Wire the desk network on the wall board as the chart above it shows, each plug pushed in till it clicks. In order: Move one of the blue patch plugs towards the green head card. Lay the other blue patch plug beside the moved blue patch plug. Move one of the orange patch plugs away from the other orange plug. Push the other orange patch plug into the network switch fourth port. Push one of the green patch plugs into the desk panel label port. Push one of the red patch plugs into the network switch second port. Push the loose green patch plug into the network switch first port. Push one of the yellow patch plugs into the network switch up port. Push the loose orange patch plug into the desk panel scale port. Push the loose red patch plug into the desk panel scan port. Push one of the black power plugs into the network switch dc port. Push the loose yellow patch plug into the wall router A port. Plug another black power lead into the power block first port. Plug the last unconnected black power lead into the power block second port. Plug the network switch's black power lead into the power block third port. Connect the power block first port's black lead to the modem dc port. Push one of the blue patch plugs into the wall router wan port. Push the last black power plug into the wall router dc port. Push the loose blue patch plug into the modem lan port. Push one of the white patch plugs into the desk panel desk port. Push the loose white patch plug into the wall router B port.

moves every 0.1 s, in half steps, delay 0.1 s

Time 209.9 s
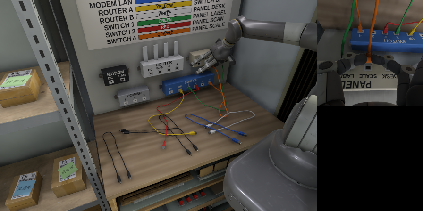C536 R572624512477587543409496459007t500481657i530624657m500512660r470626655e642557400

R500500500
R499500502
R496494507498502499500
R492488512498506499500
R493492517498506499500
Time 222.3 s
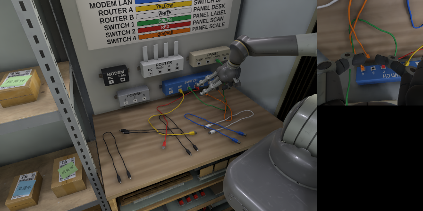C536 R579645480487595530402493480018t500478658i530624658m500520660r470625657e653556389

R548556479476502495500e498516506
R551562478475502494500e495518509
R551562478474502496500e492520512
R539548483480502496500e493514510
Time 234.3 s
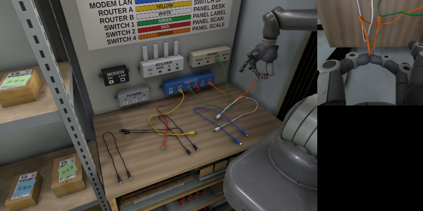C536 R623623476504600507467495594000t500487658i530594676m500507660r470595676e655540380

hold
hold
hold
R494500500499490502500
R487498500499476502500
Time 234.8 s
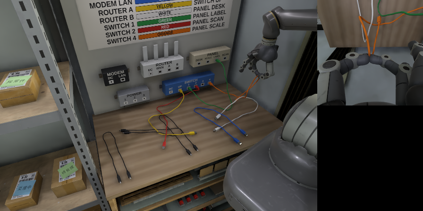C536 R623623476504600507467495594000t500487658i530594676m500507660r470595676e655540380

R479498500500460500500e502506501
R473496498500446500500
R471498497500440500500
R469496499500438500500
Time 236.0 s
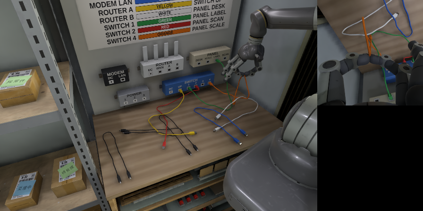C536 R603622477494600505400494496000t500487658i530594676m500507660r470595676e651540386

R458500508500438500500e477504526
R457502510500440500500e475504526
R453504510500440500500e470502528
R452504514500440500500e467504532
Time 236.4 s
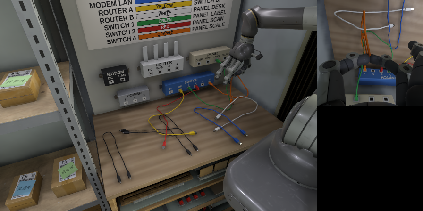C536 R594622479493600502413494450000t500487658i530594676m500507660r470595676e646541391

R449508516502442501500e467508532
R451510516502448501500e465510533
R462506513500460500500
R476502509500472500500
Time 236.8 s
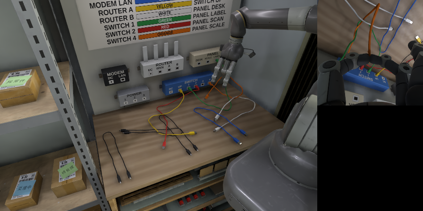C536 R582624482492600498444494418000t500487658i530594676m500507660r470595676e638543399

R488502505502486501500
hold
hold
hold
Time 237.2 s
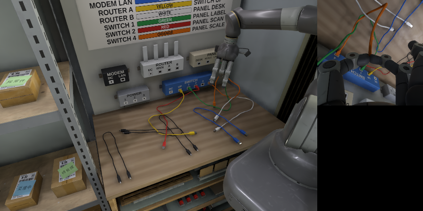C536 R579625483492600498455495411000t500487658i530594676m500507660r470595676e635543401

hold
hold
hold
hold
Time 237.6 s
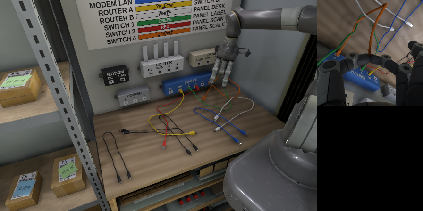C536 R579625483492600498455495411000t500487658i530594676m500507660r470595676e635543401

hold
hold
hold
hold
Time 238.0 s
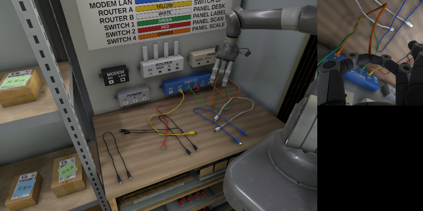C536 R579625483492600498455495411000t500487658i530594676m500507660r470595676e635543401

hold
hold
hold
hold
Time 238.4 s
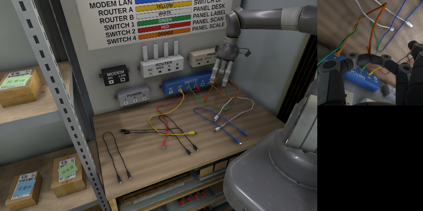C536 R579625483492600498455495411000t500487658i530594676m500507660r470595676e635543401

hold
hold
hold
hold
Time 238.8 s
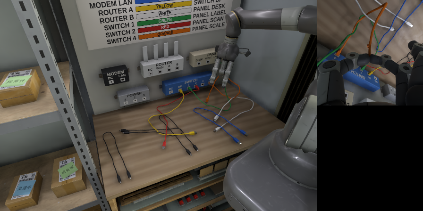C536 R579625483492600498455495411000t500487658i530594676m500507660r470595676e635543401

hold
hold
hold
hold
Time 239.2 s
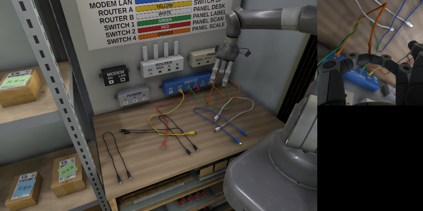C536 R579625483492600498455495411000t500487658i530594676m500507660r470595676e635543401

hold
hold
hold
hold
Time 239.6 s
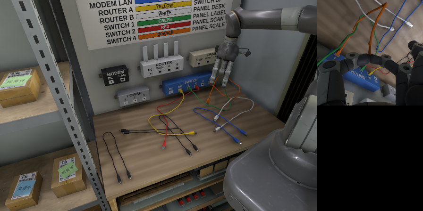C536 R579625483492600498455495411000t500487658i530594676m500507660r470595676e635543401

hold
R494502505
R486506510
R475512519499498497500
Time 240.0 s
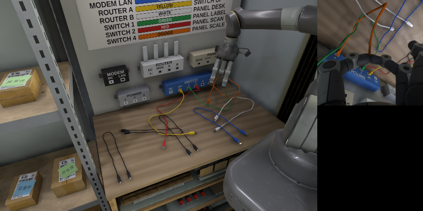C536 R579625484492600498455495411000t500487658i530594676m500507660r470595676e635543401

R469516526
R469520526
R479524521e479526521
R493528510
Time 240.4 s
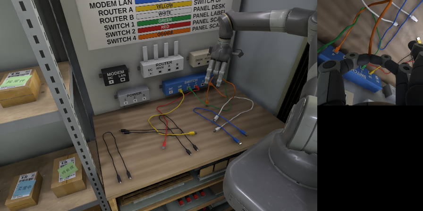C536 R573628489493600497456494411000t500487658i530594676m500507660r470595676e627546407

R506534502
R521534494
R531532489
R538530485
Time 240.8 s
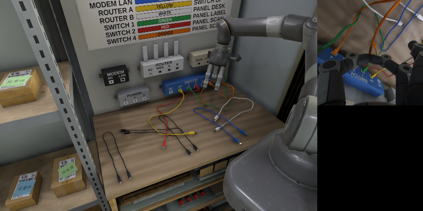C536 R574635490493600497455495411000t500487658i530594676m500507660r470595676e628550408

R543528484
R545528483e538514478
R545528483e536516480
R545530483e534514479
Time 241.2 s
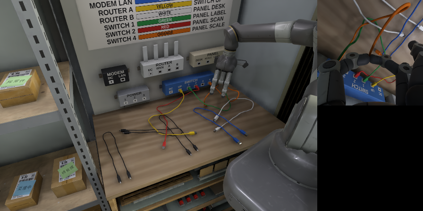C536 R583642486493600497455495411000t500487658i530594676m500507660r470595676e635553404

R543532482e531514480
R543536484e529516482
R543538484e526518483
R542540486
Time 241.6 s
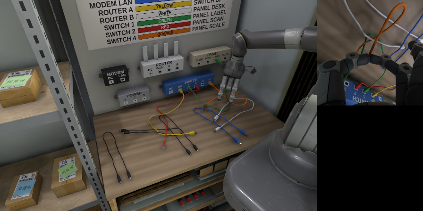C536 R593649482493600497456495411000t500487658i530594676m500507660r470595676e642556400

R540540485
R540538485
R536536484
R534536485
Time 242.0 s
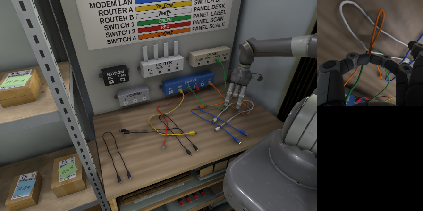C536 R602658479493600497456495411000t500487658i530594676m500507660r470595676e648560396

R531536489e516524488
R528534490e517524486
R524530489
R519522493
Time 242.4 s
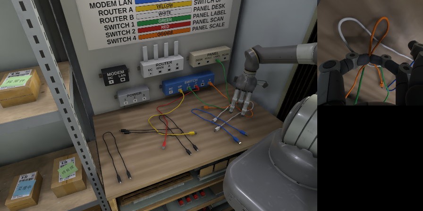C536 R609667476493600497456494411000t500487658i530594676m500507660r470595676e652565393

R512516495
R505506497
hold
hold
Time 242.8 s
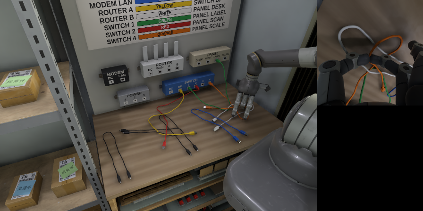C536 R612670475493600497455494411000t500487658i530594676m500507660r470595676e653566392

hold
R500500500
hold
hold
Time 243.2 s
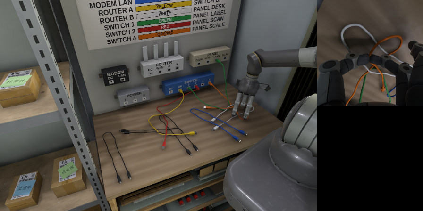C536 R612670475493600497455495411000t500487658i530594676m500507660r470595676e653566392

hold
R503498503
R508496509499500497500
R512492514497498495500
